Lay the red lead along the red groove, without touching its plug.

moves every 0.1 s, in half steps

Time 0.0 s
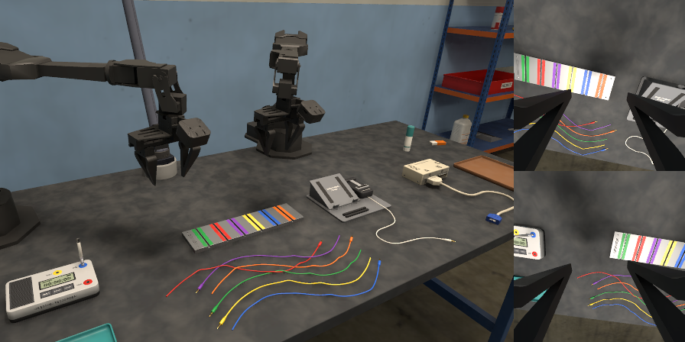C525 R458591429498600500578501563066 L517592474500600502578498562066

R502480499499500496497 L499480498494500502500
R503486493499494496500
R500496483499486496495
R504506471498474494500
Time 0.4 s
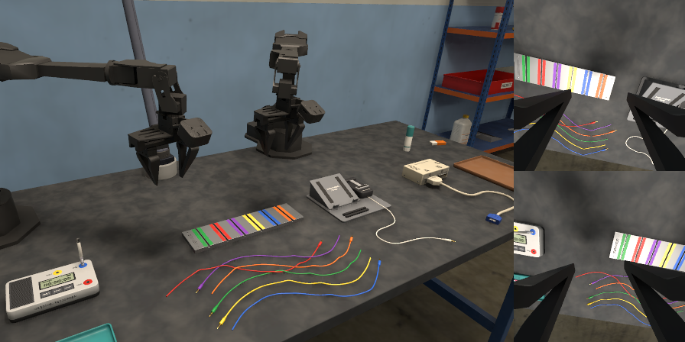C525 R459591429498600500574501567058 L517592474500600502578499562066

R508516458500464493496
R511520452500458493500
R512524453501456494495
R511524456501456494500
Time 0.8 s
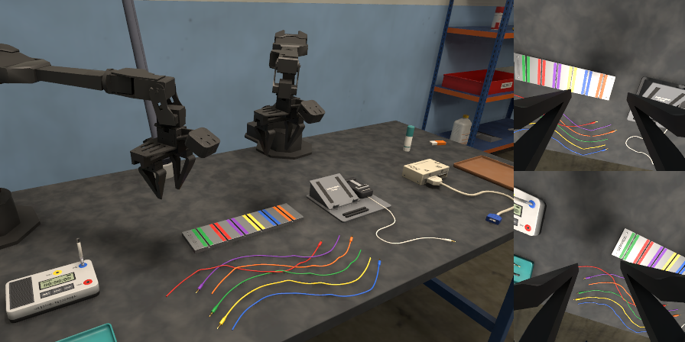C525 R460595423500600500558500581049 L517592474500600502578499562066

R511524459500454493496
R511524459500454493500
R509524460500454493495
R509526460500454493500
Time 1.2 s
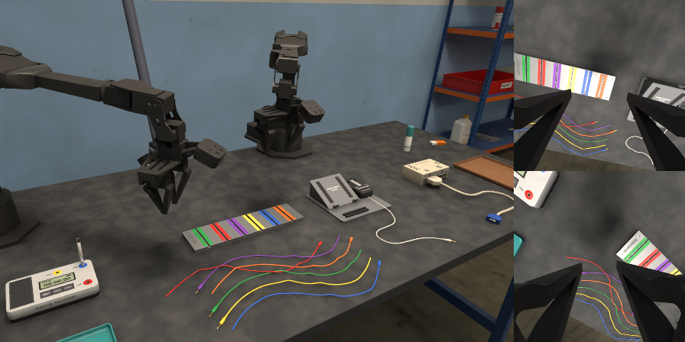C525 R461601416502600501531498595040 L517592474500600502578499562066

R507526461500454493496
R509526463500454493500
R509526463500456493495
R510526464500456493500
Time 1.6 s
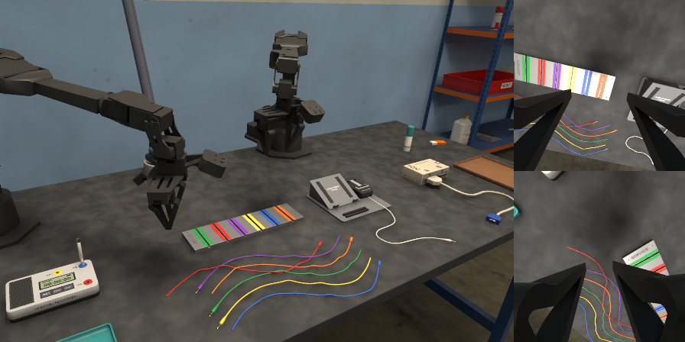C525 R462607411505600502503498600032 L517592474500600502578499562066

R511526466500454493496
R509526467500454493500
R509526470500454493496
R507528471500454493500
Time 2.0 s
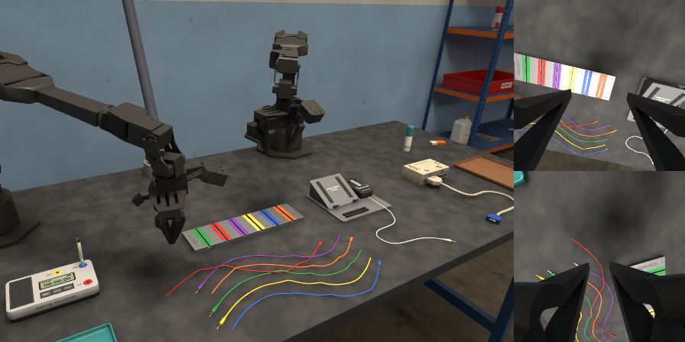C525 R464612406506600504476498597024 L517592474500600502578499562066

R508528473500454493500
R508530473500454493500
R506530474500456493500
R506530477500456493500
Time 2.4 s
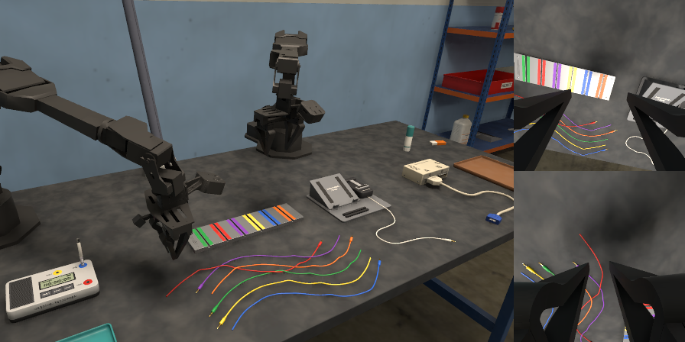C525 R464618403507600506453498588024 L517592474500600502578499562066

R505532479500456493497
R505528482500458493500
R504522485498466494500
R505512489499478496500
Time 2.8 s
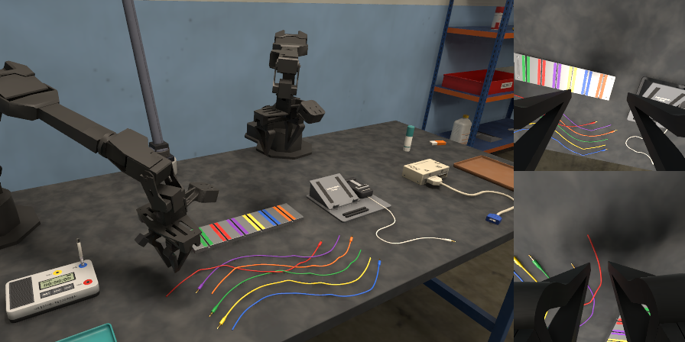C525 R465624401508599508432500573021 L517592474500600502578499562066

hold
hold
hold
R504490492499500496500
R505504489
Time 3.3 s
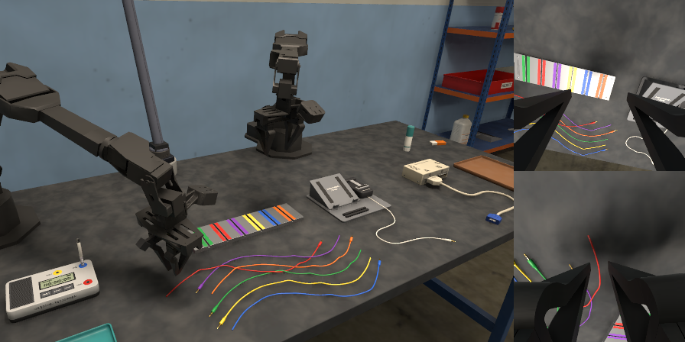C525 R465626401507599508429499571021 L517593474500600502578499562066

R505520487
R504534488
R504538488
R503532491
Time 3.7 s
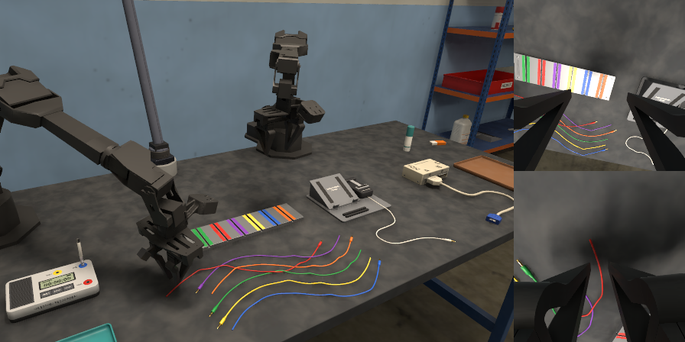C525 R465631400508599508429500571021 L517593474500600502578499562066

R502524492
R503512493
R503504493
R503504493499500498496
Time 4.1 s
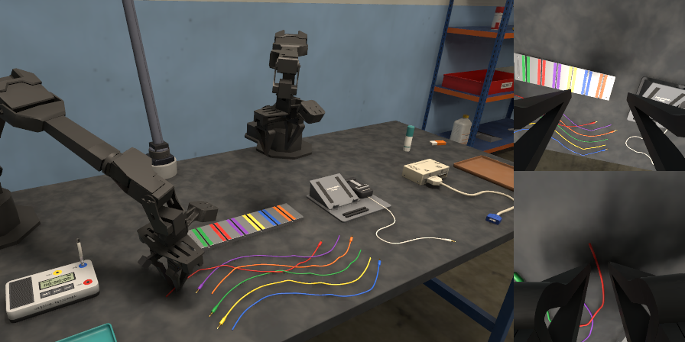C525 R465634400508599508429500571021 L517593474500600502578499562066

hold
R503504493499500498496
R503504493498500497496
hold
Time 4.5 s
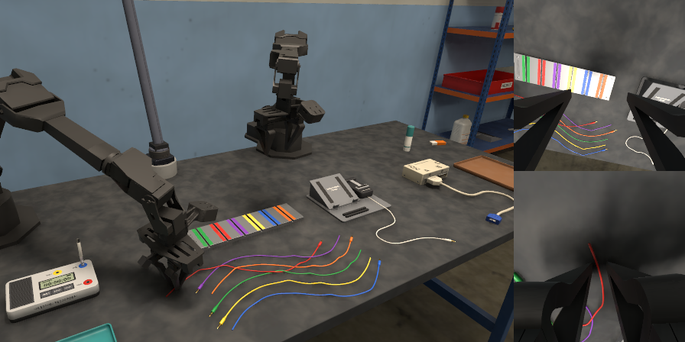C525 R465634400508599509429499571016 L517593474500600502578499562066

R503504493498500497496
hold
R504504492498500497496
hold
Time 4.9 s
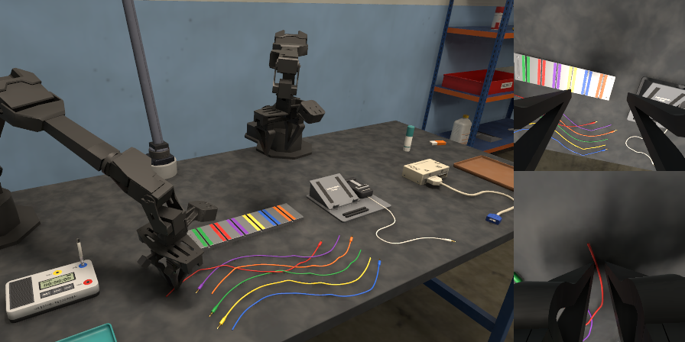C525 R465634400508599509429500571012 L517593474500600502578499562066

R503504491498500497497
hold
R503504491498500497497
hold
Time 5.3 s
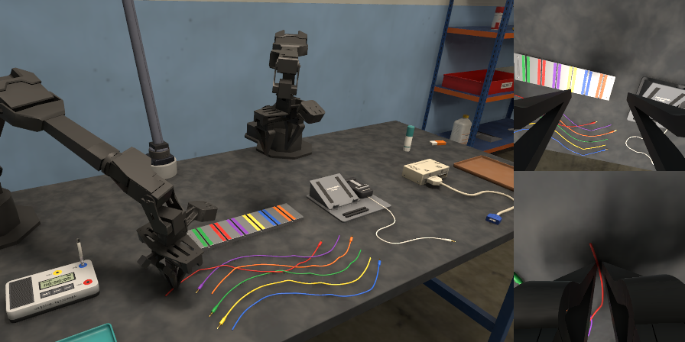C525 R465634400508599509429500571006 L517593474500600502578499562066

R505504489498500497497
hold
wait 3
R508466487497502495500
R510432486496504493500
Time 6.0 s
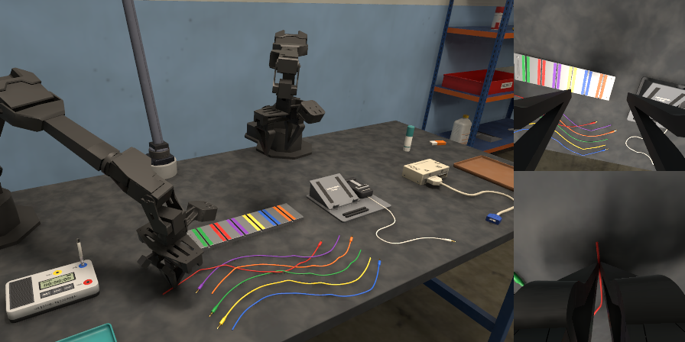C525 R465634400508599509429500571002 L517593474500600502578499562066

R504418499494512494500
R498414516494522492500
R494418533496530491500
R485434553497536492500
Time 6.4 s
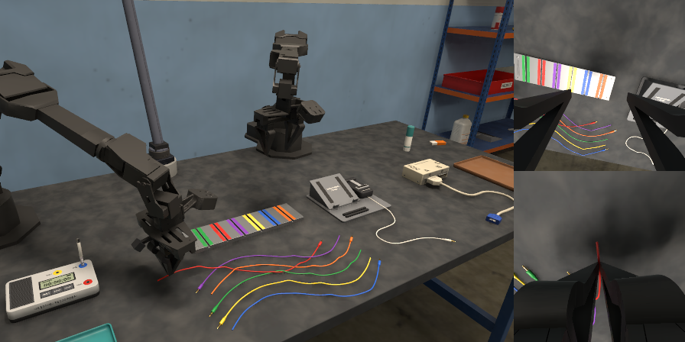C525 R463627402508599507440500580002 L517593474500600502578499562066

R484442559497540492500
R485446561497544492500
R488450561497544492500
R490454560497544492500
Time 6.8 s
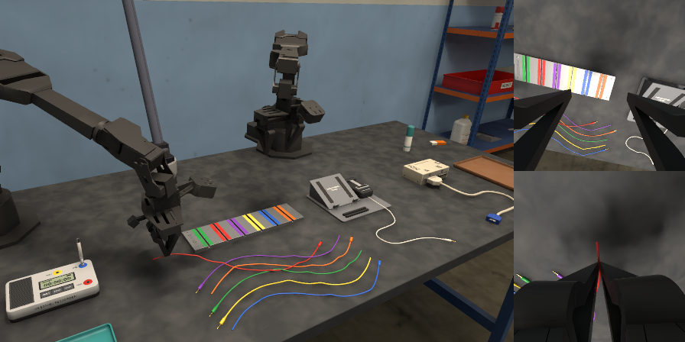C525 R459623411509600504462500593002 L517593474500600502578499562066

R494458562497544492500
R497462563499544491500
R499464563499544491500
R503464565499544491500
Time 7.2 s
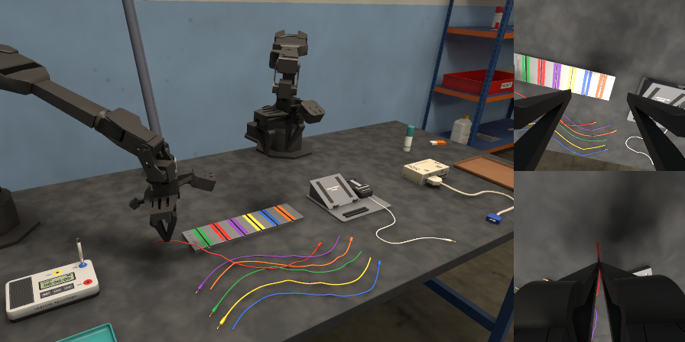C525 R458622421510599501488500599002 L517593474500600502578499562066

R506464566499544491500
R508466569499544491500
R513472569498544494500
R517476568498544494500
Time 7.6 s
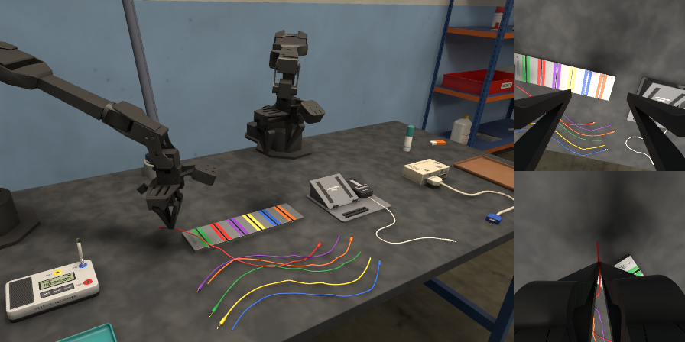C525 R458621432510599498516500599002 L517593474500600502578499562066

R522478568498542494500
R527480569498542494500
R533486570498544494500
R535492573499544496500
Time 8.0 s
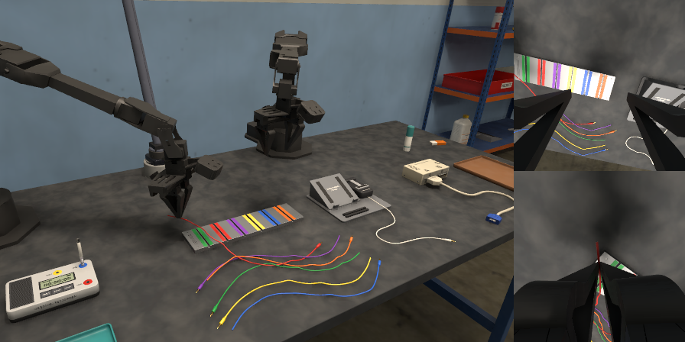C525 R461621442510599495541501591002 L517593474500600502578499562066

R537494572501544494500
R540498570501544494500
R543500567501544494500
R547502565499544496500
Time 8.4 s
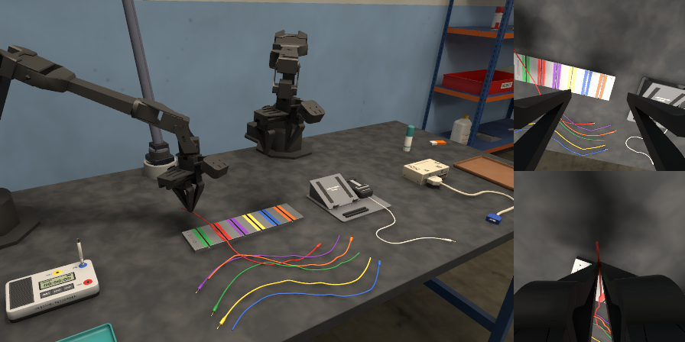C525 R466623452508599493564500577002 L517593474500600502578499562066

R554506565499544496500
R555508564498542494500
R554512558500538493500
R547514548501530494500
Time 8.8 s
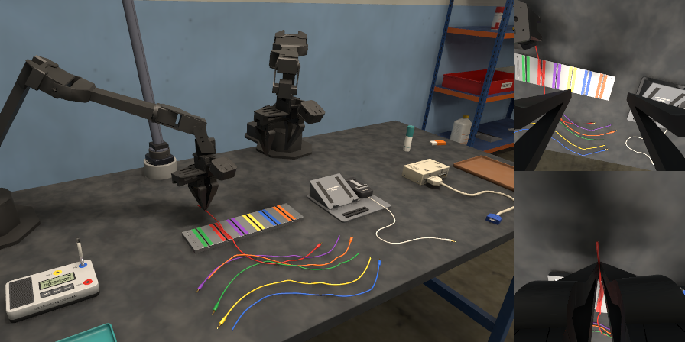C525 R473627461506599490581501559002 L517593474500600502578499562066

R531522532501520494500
R517526518501510497500
R510518508
hold
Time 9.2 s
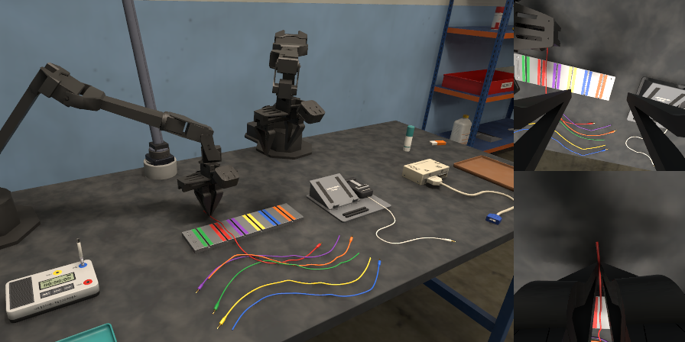C525 R475633464505599490584501554002 L517593474500600502578499562066

hold
hold
R505488504499500496519
hold
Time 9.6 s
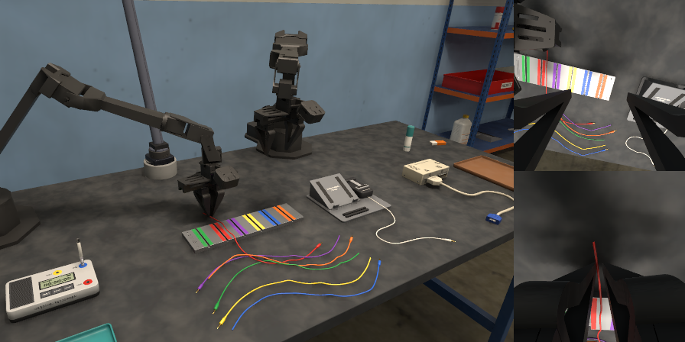C525 R475633464506599490584501554012 L517593474500600502578499562066

hold
hold
hold
hold
R512458499506502494500 L487492516492500498496
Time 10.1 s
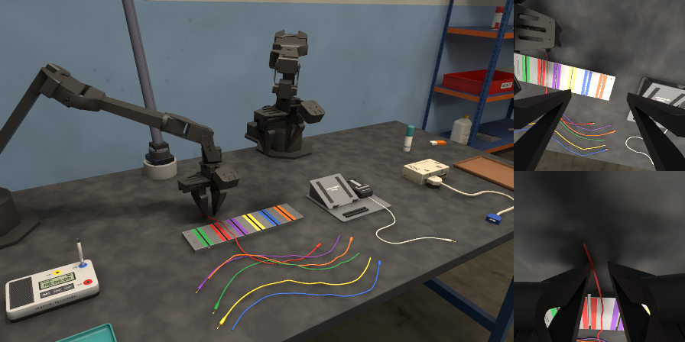C525 R475633464506599490584501554021 L517593474500600502578499562065

R519428489512504492500 L471508532489500498488
R532400469519506489500 L448528548487500495500
R544382441523510487500 L425542550484500494491
R554396415525512488500 L408562543484500494500
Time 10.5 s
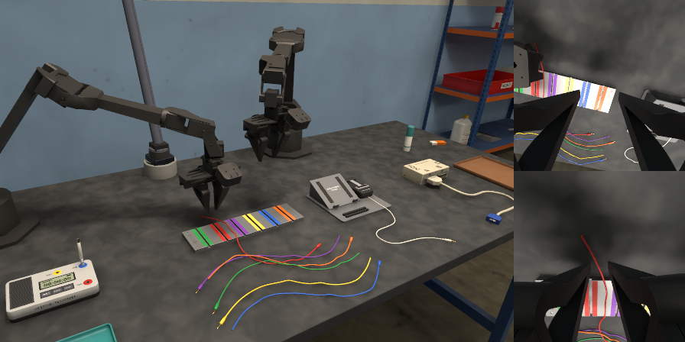C525 R477626460505600498586497552021 L510602481503600499577498563045

R555424400525512490500 L398576528486500493491
R560452392522510493500 L390570498484500494500
R559480390518510495500 L387562468481500493493
R560494392517508496500 L389558443484500494500
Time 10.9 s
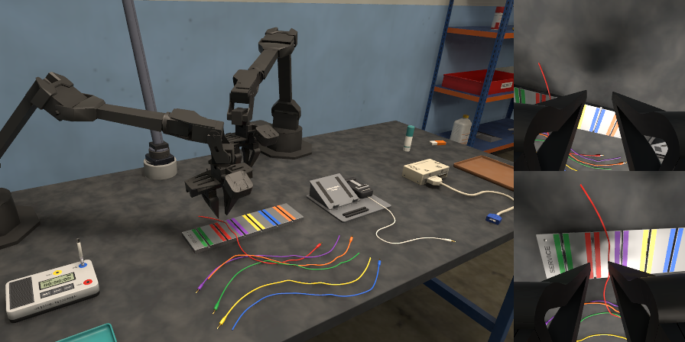C525 R484621445506599508588491547021 L495613483507600494577499564030

R557498396515508494500 L391546422486500493494
R550498410513506494500 L393532406487498495500
R541496429510504493500 L399522401488498496497
R529488457 L415510410489498498500
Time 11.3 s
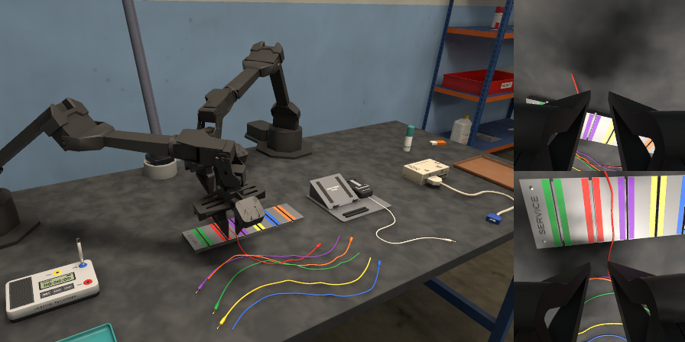C525 R492625429507599516590487542021 L477623469511599489576499565021

R518482480 L436498423489500498500
L460488448
L479482469
hold
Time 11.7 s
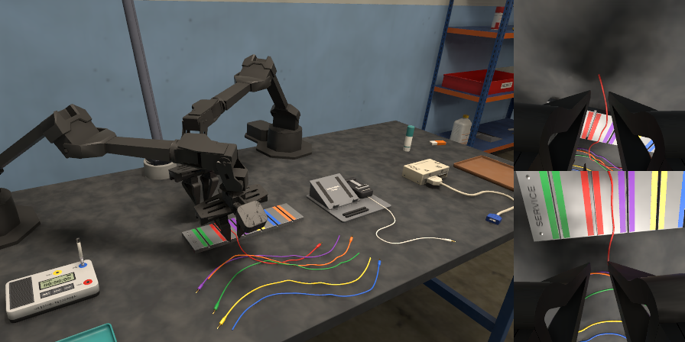C525 R492625427507598517590487542021 L471625462513598487576499564021

hold
R517480510 L502480484
R525482522500500493500 L513484479
R531490528499500491500 L519496478
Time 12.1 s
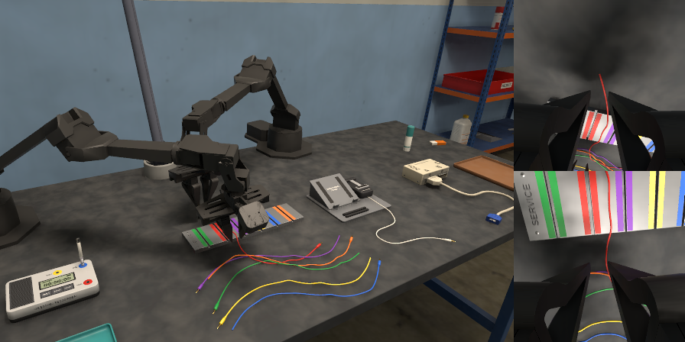C525 R494625428507598517590486541021 L471626461513598487577499564021

R532494529499500488500 L521508478495498503500
R525500522499498488500 L518524483
R516504513499498488500 L510534490498498501500
R508514504 L503534493
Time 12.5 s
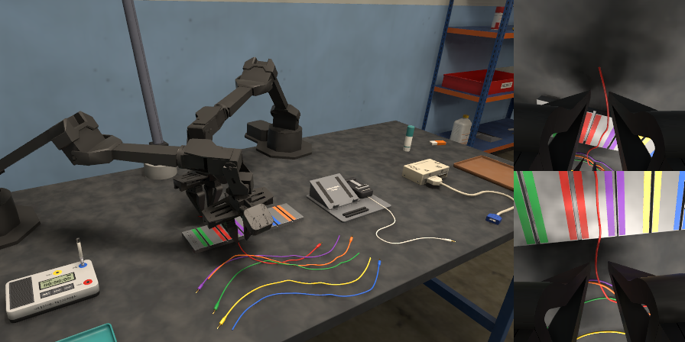C525 R496630431510598517589484542021 L474631459512598486576500565021

R505514504499498496500 L501524494
R507496503 L501512494
hold
hold
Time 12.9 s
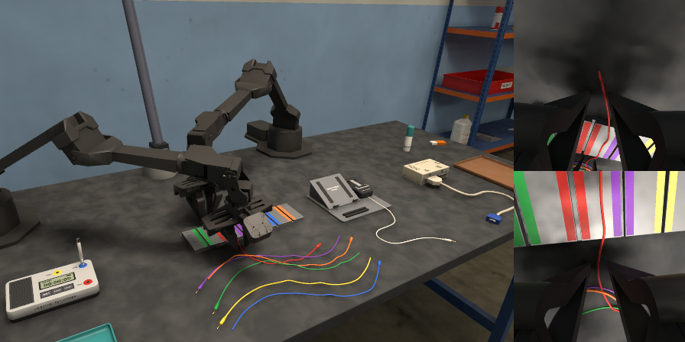C525 R496634431510598517589484542021 L474634459512598486576500565021

R507482503499498496496 L501494494496498501496
hold
R507480503499498496496 L500494493496498501496
hold
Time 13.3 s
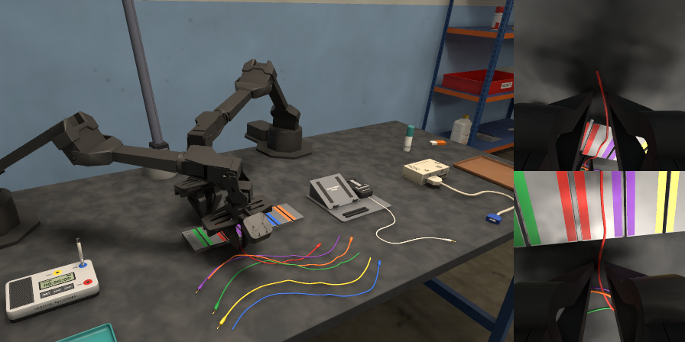C525 R496634431509598517589484542013 L474634460513598487576499565016

R507480503499498496497 L499494491497498502496
hold
R507480503499498496497 L497494492495498503497
hold
